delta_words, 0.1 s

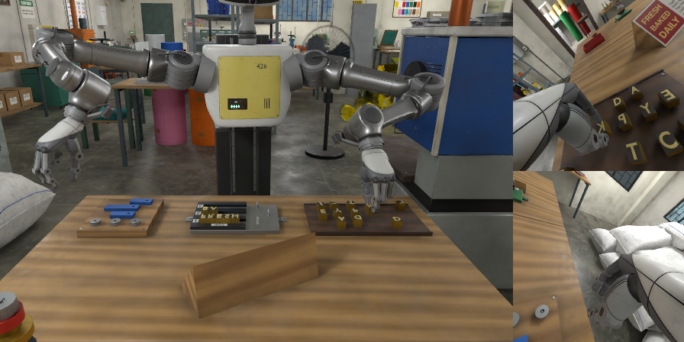R -475 345 891, 0 100 0, -69 0 -72, 29, tips 15 28 134, 25 73 135, 7 73 135, -11 44 72. L 307 435 937, 0 100 -2, -18 2 98, 9, tips 16 -32 134, 16 -67 135, 7 -47 76, -11 -43 67. Base. Camera 478, 0 34 94, 100 0 0

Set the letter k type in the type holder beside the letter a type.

R right 0 close 1t499500500i500500500m500500500r500500500 L left 9 up 23 close 9t501485495i502514495m500500498r500500498 B500500500
